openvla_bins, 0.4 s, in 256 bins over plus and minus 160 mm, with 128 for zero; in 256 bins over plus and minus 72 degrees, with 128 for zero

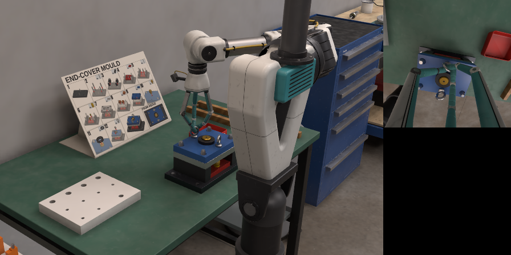R 15 8 1756, -1 91 41, 83 -22 51, 8, tips 0 -4 197, 7 -4 198, 15 11 193. Base. Camera 1735, 3 -91 -42

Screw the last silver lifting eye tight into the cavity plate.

128 128 128 128 128 128 20 128 107 133 151 139 135 110 145 134 128 128 128
